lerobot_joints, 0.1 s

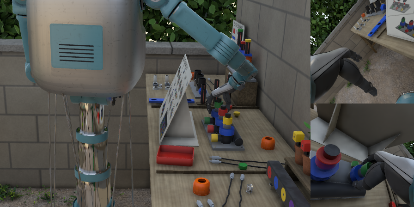R joints -8 54 -1 65 99 -73 -108, 265 -495 69, 0 0 -100, 30 95 0, 52, tips 16 15 124, 21 83 125, 4 82 125. L joints 6 4 -65 102 -28 -84 65, 282 -35 94, 0 0 -100, -100 0 0, 96, tips 15 12 123, 21 -106 124, 4 -106 125. Torso joints 519. Base. Camera -1522 -420 670, 95 11 -31, 12 -99 2
{"right_j1.pos": -8.3, "right_j2.pos": 53.9, "right_j3.pos": -0.8, "right_j4.pos": 64.7, "right_j5.pos": 99.0, "right_j6.pos": -73.4, "right_j7.pos": -108.0, "right_grip.pos": 54, "right_thumb_x.pos": 15.5, "right_thumb_y.pos": 15.4, "right_thumb_z.pos": 124.1, "right_index_x.pos": 21.2, "right_index_y.pos": 82.6, "right_index_z.pos": 125.2, "right_middle_x.pos": 3.8, "right_middle_y.pos": 81.8, "right_middle_z.pos": 125.0, "left_j1.pos": 5.5, "left_j2.pos": 3.8, "left_j3.pos": -65.3, "left_j4.pos": 101.6, "left_j5.pos": -27.9, "left_j6.pos": -84.2, "left_j7.pos": 65.0, "left_grip.pos": 100, "left_thumb_x.pos": 15.1, "left_thumb_y.pos": 11.9, "left_thumb_z.pos": 123.1, "left_index_x.pos": 21.2, "left_index_y.pos": -105.6, "left_index_z.pos": 124.3, "left_middle_x.pos": 4.1, "left_middle_y.pos": -106.2, "left_middle_z.pos": 125.3, "t1.pos": 519.3, "forward.pos": 0.0, "left.pos": 0.0, "turn_left.pos": 0.0}

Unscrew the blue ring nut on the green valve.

{"right_j1.pos": 7.9, "right_j2.pos": 53.1, "right_j3.pos": -13.6, "right_j4.pos": 55.0, "right_j5.pos": 91.3, "right_j6.pos": -88.5, "right_j7.pos": -129.1, "right_grip.pos": 37, "right_thumb_x.pos": 19.1, "right_thumb_y.pos": 58.2, "right_thumb_z.pos": 110.2, "right_index_x.pos": 20.3, "right_index_y.pos": 51.6, "right_index_z.pos": 118.7, "right_middle_x.pos": 4.4, "right_middle_y.pos": 67.7, "right_middle_z.pos": 122.3, "left_j1.pos": 5.5, "left_j2.pos": 3.8, "left_j3.pos": -65.3, "left_j4.pos": 101.6, "left_j5.pos": -28.0, "left_j6.pos": -84.2, "left_j7.pos": 65.0, "left_grip.pos": 100, "left_thumb_x.pos": 15.1, "left_thumb_y.pos": 11.9, "left_thumb_z.pos": 123.1, "left_index_x.pos": 21.2, "left_index_y.pos": -105.6, "left_index_z.pos": 124.3, "left_middle_x.pos": 4.1, "left_middle_y.pos": -106.1, "left_middle_z.pos": 125.3, "t1.pos": 519.3, "forward.pos": 0.1, "left.pos": 0.1, "turn_left.pos": 0.0}
